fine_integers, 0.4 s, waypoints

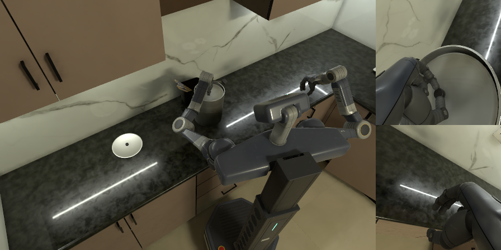R 398 -414 339, 0 0 -100, 100 0 0, 32, tips 15 23 124, 24 71 126, 7 70 125, -10 40 66, -21 39 59. L 655 73 228, 0 0 -100, -92 38 0, 6, tips 17 -31 107, 18 -60 108, 7 -45 63, -10 -42 56, -22 -41 51. Base. Camera -465 487 1321, 63 -15 -77, -26 -97 -2
39762,-41363,33909,-22185,-22236,-9,3250,1465,2317,12432,2393,7095,12565,665,7038,12529,-1030,4034,6568,-2129,3940,5935,65524,7309,22808,17431,-26136,42,624,1745,-3137,10702,1794,-6036,10845,659,-4487,6306,-962,-4213,5601,-2154,-4128,5122,0,0,0

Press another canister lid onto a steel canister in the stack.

39778,-41382,33897,-22187,-22236,-11,3264,1478,2309,12434,2389,7119,12560,670,7033,12525,-1037,4033,6560,-2089,3943,5954,65548,7248,22765,17421,-26140,14,910,1742,-2866,10735,1791,-6261,10882,660,-4496,6308,-949,-4149,5604,-2173,-4076,5114,3,-10,1
